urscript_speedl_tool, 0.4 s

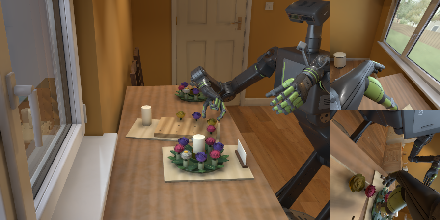R 208 630 1542, -25 78 -57, 91 -1 -42, 53, tips 15 13 125, 24 80 126, 6 81 126, -10 40 66, -22 39 59. L 344 397 1118, -84 53 7, 12 6 99, 96, tips 15 12 123, 21 -106 124, 4 -106 125, -13 -107 122, -28 -104 102. Base. Camera 1585, 0 36 93, 100 1 0

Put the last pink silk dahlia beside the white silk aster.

speedl(in_tool([0.035, -0.002, 0.045, 0.00, 0.00, 0.00]), a=5) # right
rq_move(115) # right
set_thumb([0.000, 0.000, 0.000]) # right
set_index([0.000, 0.000, 0.000]) # right
set_middle([0.000, 0.000, 0.000]) # right
set_ring([0.000, 0.000, 0.000]) # right
set_little([0.000, 0.000, 0.000]) # right
speedl(in_tool([0.000, 0.000, 0.000, 0.00, 0.00, 0.00]), a=5) # left
rq_move(0) # left
set_thumb([0.000, 0.000, 0.000]) # left
set_index([0.000, 0.000, 0.000]) # left
set_middle([0.000, 0.000, 0.000]) # left
set_ring([0.000, 0.000, 0.000]) # left
set_little([0.000, 0.000, 0.000]) # left
set_base([0.000, 0.000, 0.000])
